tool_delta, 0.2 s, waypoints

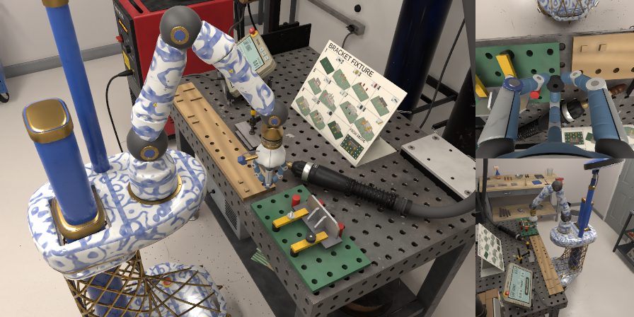R 96 918 935, -1 100 1, 11 -1 99, 23, tips 0 -17 146, 17 10 146, -18 11 146. Base. Camera 1031, 0 66 75, 100 0 0

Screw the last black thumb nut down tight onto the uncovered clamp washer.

R469465498501499452485t500511495i486492493m515491493
